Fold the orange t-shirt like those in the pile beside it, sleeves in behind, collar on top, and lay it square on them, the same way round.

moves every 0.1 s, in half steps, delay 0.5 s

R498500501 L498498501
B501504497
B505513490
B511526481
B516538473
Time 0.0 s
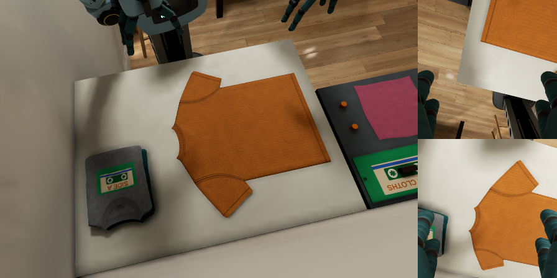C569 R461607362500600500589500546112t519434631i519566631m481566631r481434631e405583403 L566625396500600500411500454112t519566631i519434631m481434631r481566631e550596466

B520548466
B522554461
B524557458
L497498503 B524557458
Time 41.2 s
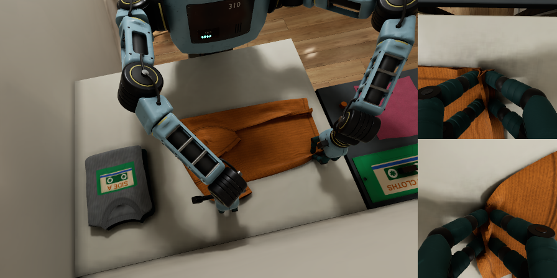C569 R505685273500600499478501598001t518494633i519510632m481508632r481489632e455614329 L584684309500600500522500402003t519504631i519485631m481491632r481508632e609607378

Rt500531478i500456464m500457463r500543464 Li500542469
Lt500472479r500458463
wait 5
R497498505 L500500502
R496492509498500500500 L499498504498500500500
R494482515 L499494506496500499500
R493472521496500499500 L498488508494500499500
R491462529494500499500 L498482508494500499500
R489456534492500498500 L498478510492500498500
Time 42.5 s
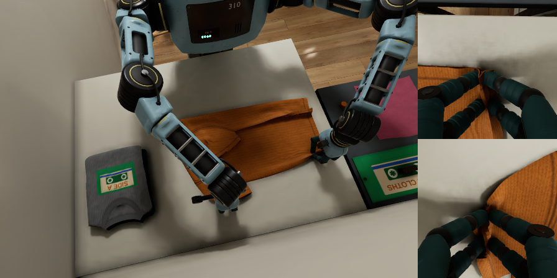C569 R505685273500600500478500598000t518494632i519509632m481507632r481491632e454614329 L584684310500600500522500402000t518502631i519487631m481491632r481507632e610607378

R488450540492500498500e458448510 L499478512490500498500
R487448544492500498500e457446514 L499478514490500498500
R486448548492500498500 L499480514488500497500
R488450550490500498500 L498482516486500497500
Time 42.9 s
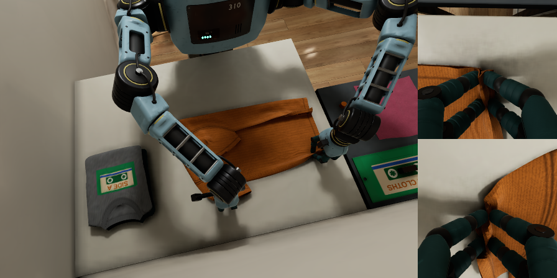C569 R505683274500600499478501598000t518494632i519509632m481507632r481491632e451611329 L584684310500600499522499402000t518502631i519487631m481491632r481507632e610606380

R486452550490500498500 L496486516484500496500e520506528
R485454552488500497500 L496488517483500496500e521510530
R485454554486500497500 L498490518481500495500
R487458554486500497500 L497490520481500495500
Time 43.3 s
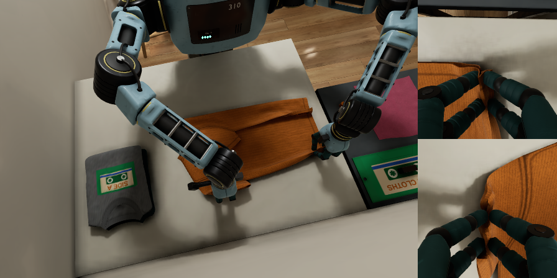C569 R503676280501600494478506597000t518494632i519509632m481507632r481491632e444603330 L584681311501600494522494403000t518502631i519487631m481491632r481507632e612604383

R487464554486500497500 L495492519479500495500
R487470552486500497500 L495494519481500495500
R487482552486500497500 L495498519481500495500
R488490550488498497500 L496498517482500498500
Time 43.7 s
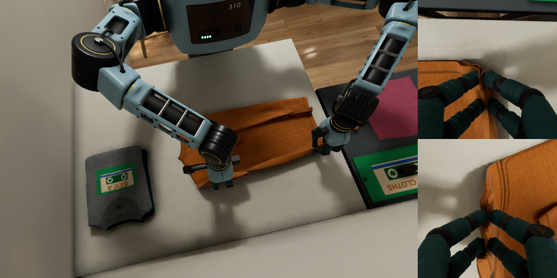C569 R501668287503599488479513597000t518493632i519509632m481507632r481491632e436594333 L584678313503599486521486403000t518502631i519487630m481491632r481507632e615604388

R488500550490500498500 L494498517484500498500e516520527
R488506550490500498500m500458464 L494500517484500496500e516522527
R488510550490500498500 L496500517484500496500
R488516549490500498500e488484516 L496502516484500496500
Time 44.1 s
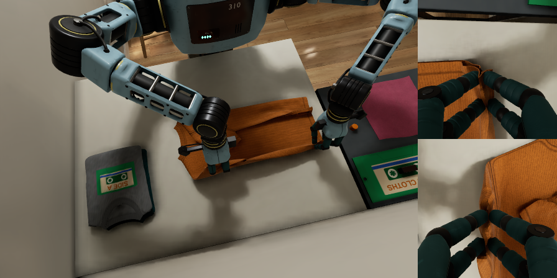C569 R499662295505598480479521596000t518493632i519509631m481507632r481490632e429588338 L584677316506597475521474406000t518502631i519487630m481491631r481507632e619605394

R488520549492500498500 L496502516484500496500
R488526549492500498500 L496504516486500497500
R488532549492500498500 L496506516486500497500m500542465
R488538549490500498500 L496506516486500497500
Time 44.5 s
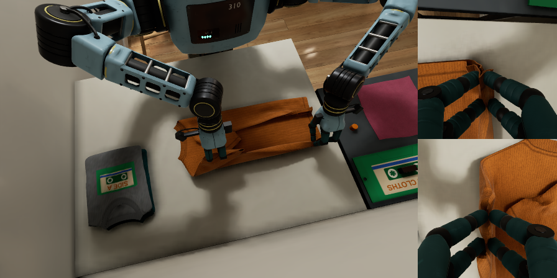C569 R497661303506596473479528594000t518493632i519509631m481507632r481490632e425585341 L583677318507594466520465408000t518502631i519487630m481491631r481507632e621607398

R489542545490500498500 L495506513486500497500
R490542541492500498500e504510491 L495506513486500497500
R491540535494498499500e500522484 L495504511488500499500e506522516
R492538531494498499500e500526482 L498504510490500500500e506524516
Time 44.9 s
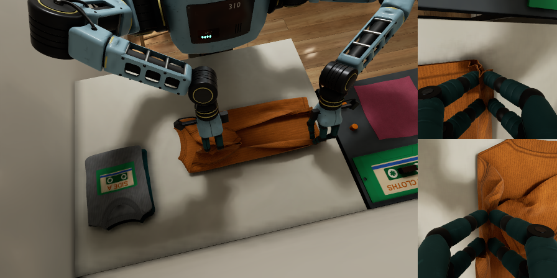C569 R496664311507594468480533592000t518493632i519509631m481507632r481490632e422583344 L583677320510590458519457412000t518502631i519487630m481491631r481507632e623610402

R494532523 L498504508492500498500e505520512
R495524519496500499500 L499504506494500499500
hold
hold
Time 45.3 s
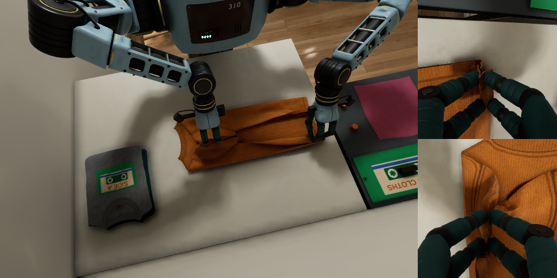C569 R494669317508593463480537591000t518493632i519509631m481507632r481490632e423582344 L583678322511587453519451415000t518502631i519487630m481491631r481507632e624612405

R497502503
hold
hold
R500500502
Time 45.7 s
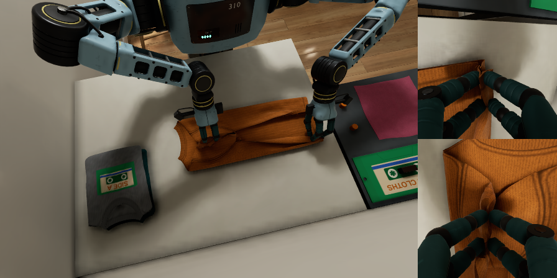C569 R493676321509591461480540589000t518493632i519509631m481507632r481490632e423586341 L582679323512584448518446417000t518502631i519487630m481491631r481507632e625615408

hold
R499502504 L499500504498500500500
R496504507 L498500508496500499500
R495506511498500500500 L497504514492500498500
R496508516 L496504517490500498500
R496510517 L495506519490500498500
R495510519498500500500 L495506519488500497500
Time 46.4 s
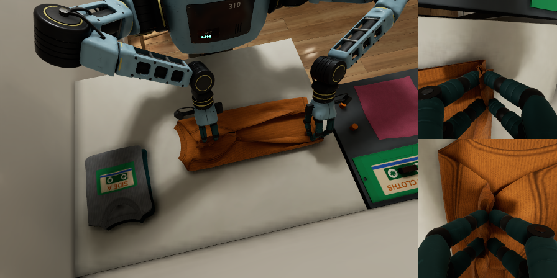C569 R493677322509591460480541589000t518493632i519509631m481507632r481490632e423586341 L582679323512584447518446418000t518502631i519487630m481491631r481507632e625615408

R495512519 L495506521488500497500
R493510519 L495506521488500497500
R494510515 L493504519
R495506513498500500500 L494504515494500499500
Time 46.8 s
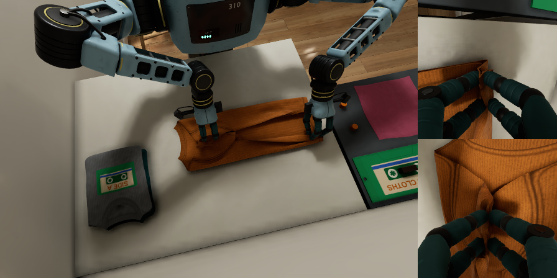C569 R493678323509591460480541589000t518493632i519509631m481507632r481490632e424586341 L582680325512582445518443419000t518502631i519487630m481491631r481507632e626616410

R498504510 L496502509496500499500e504514509
Le499510504
hold
hold
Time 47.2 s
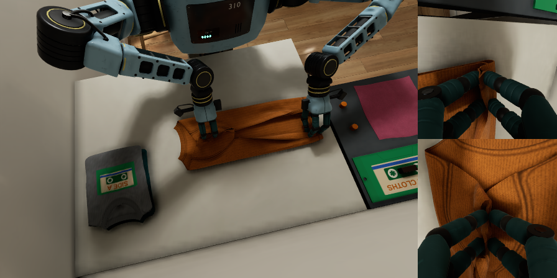C569 R492679326509591459480542589000t518493632i519509631m481507632r481490632e424587340 L581681328513579440517438423000t518502631i519487630m481491631r481507632e626618413

hold
hold
hold
hold
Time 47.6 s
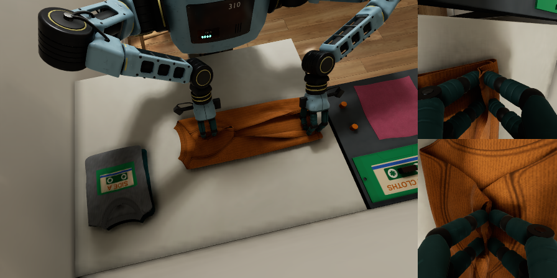C569 R492680328509590458480543588000t518493632i519509631m481507632r481490632e425587340 L581682329514577438516436425000t518502631i519487630m481491631r481507632e627620415

R498500500
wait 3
R500498500502500500500i500458465m500459465r500542465 L500498502i500541470m500542466r500458463
Rt500521486i500468477m500469477r500532477 L500496502502500500500t500483487i500531481m500531478r500468476
R500496502504500501500t500499496i500493494m500495494r500507493 L500496502504500501500t500505497i500508495m500506494r500494493
R498496501504500501500t500484500i500514500m500516500r500487499 L500494502506500501500t500521501i500490501m500486500r500515499
R497496503504500501500t500481500i500518500m500520500r500484499 L498496501506500501500t500522501i500486501m500482500r500519499
R497498503504500501500t500483501i500519502m500520501r500483501 L498494501506500501500t500519501i500484502m500480501r500520500
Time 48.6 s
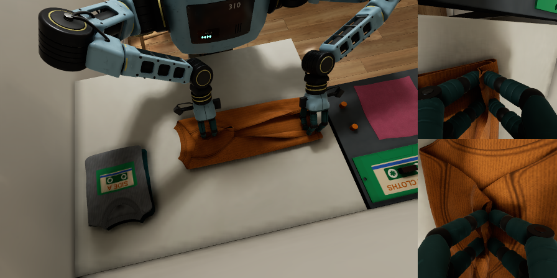C569 R492680327509590458480543588000t518493632i519509631m481507632r481490632e425587340 L581682329514577438516436425000t518502631i519487630m481492631r481507632e627620415

R497498503504500501500t500493500i500509500m500509500r500492500 L498496501506500501500t500507500i500492501m500491501r500509500
R500498502504500501500t500499500i500502500r500498500 L500494502506500501500t500501500
R500498502504500501500m500499500 L500496502506500500500i500500501m500501500
R500498502504500501500t500501500 L500496502506500500500t500499500m500501500r500499500
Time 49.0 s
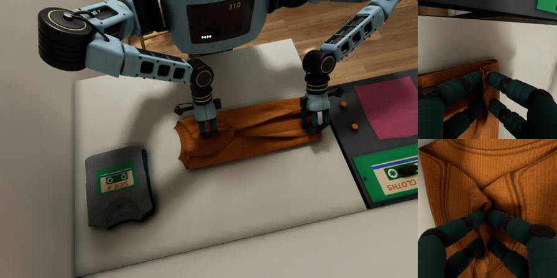C569 R492680327509591460480541589004t518489630i519509629m481509630r481489630e424587340 L581681329513578439517438424005t518510630i519488629m481490629r481509630e627620415

R497498503504500501500 L500496502506500501500
R498496501504500501500 L498494501508500502500
R498496501504500501500
R500496502504500501500 L498494501506500501500
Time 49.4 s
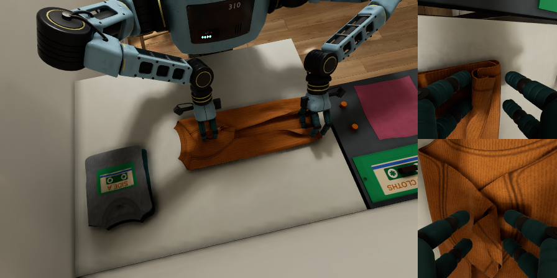C569 R492680328508592462480539590036t518474631i519526631m481526631r481474631e424587340 L581681330512580442517440422036t518526631i519474631m481474631r481526631e627619414

R500498502
hold
hold
hold
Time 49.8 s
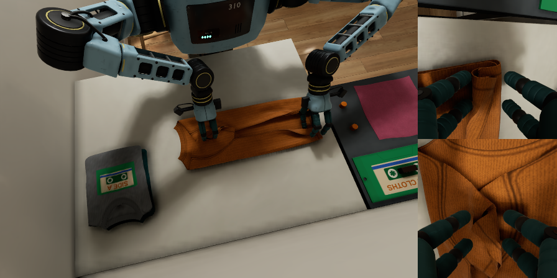C569 R492680328508593464479537591034t518474631i519525631m481525631r481475631e423587340 L581680330512582445517443420035t518526631i519475632m481475631r481526631e627619414

R500500498504500499500e502496500 L500500502504500501500
R503502495508500500500e504498499 L500500500510500502500
R509502490512500503500e508504494 L500502498518500502500
R513504489517500504500e511510490 L499502496524500504500
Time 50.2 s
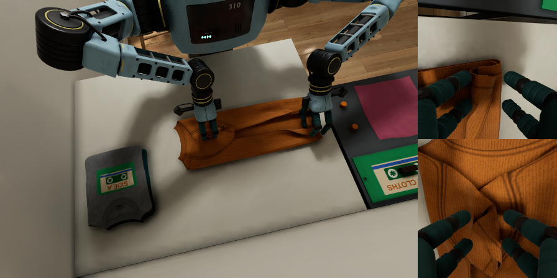C569 R492679328507594466479535591034t518475631i519525631m481525631r481475631e423587340 L581680330511584447518445418035t518526631i519475632m481475631r481525631e626618413

R515502487521500505500 L499502496530500505500
R517502490526500504500 L499500496535500507500
R514502493526500504500 L499500496537500509500
R511502497526500504500 L499500498537500509500
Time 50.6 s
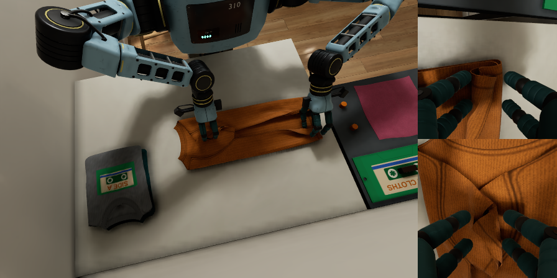C569 R492680327507595468479533592034t518475631i519525631m481525631r481475631e423587340 L581680330511585449518448417035t518526631i519475632m481475631r481525631e626618412

R506502500526500504500 L499500498537500509500
R503500503525500506500 L498498500537500507500
R501498513524500504500 L497496505535500507500
R498498524522500503500 L495494511533500506500
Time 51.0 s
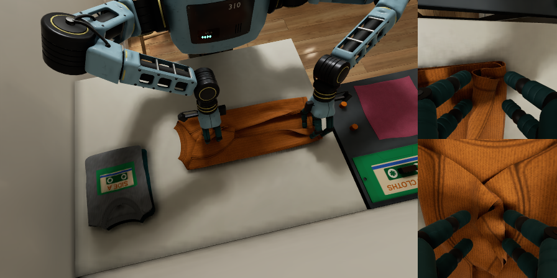C569 R495680326505597478479523595034t518475631i519525631m481525631r481475631e425589339 L581681329509592462519461410035t518526631i519475632m481475631r481525631e625615407

R494496533522500503500 L493494521533500508500
R492496541519500505500 L493492529531500508500
R491496543521500505500 L491494535531500508500
R489496543519500505500 L491494537532500506500
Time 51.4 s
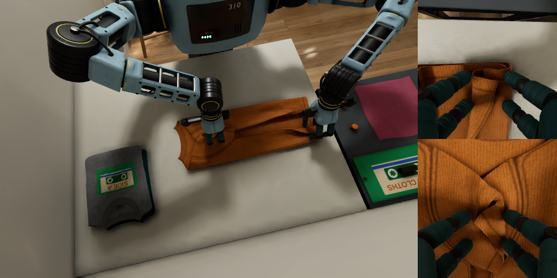C569 R496681326501600494478506597034t518475631i519525631m481525631r481475631e427592336 L581681329504599484521484404034t518526631i519475632m481475631r481525631e623613400

R489496543517500504500 L491494535526500504500
R489496543514500503500 L492494533522500503500
R489496543512500503500 L492494533516500504500
R490496539510500502500 L492494533514500503500
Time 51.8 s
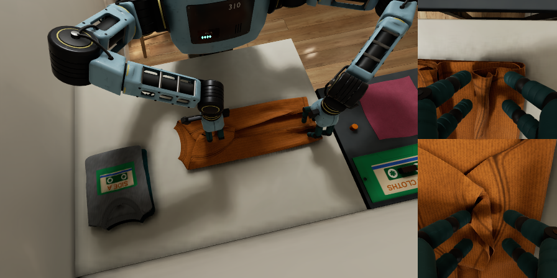C569 R495680331499600505478495597034t518475631i519525631m481525631r481475631e426594336 L580680333499600502521502402034t518526631i519475632m481475631r481525631e621612395

R492494533508500502500 L492494531512500503500
R494492523506500501500 L493492527510500502500e500492502
R498488516 L494488525
R502484509500500500500 L496484524500500500500
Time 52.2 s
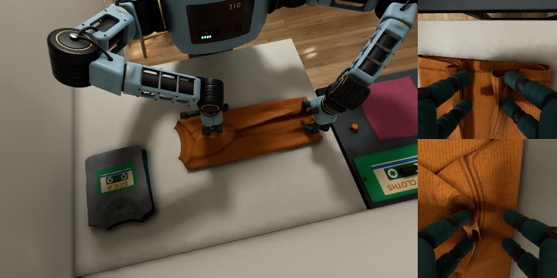C569 R494680338497599515478485597034t518475631i519525631m481525631r481475631e426595335 L579680338497599516521516404034t518526631i519475632m481475631r481525631e620612394

R507476506496500499500 L496476524494500499500
R512470503 L499470522492500498500
R516462502494500499500 L501464523492500498500
R519456499494500499500e512476509 L501460521492500498500
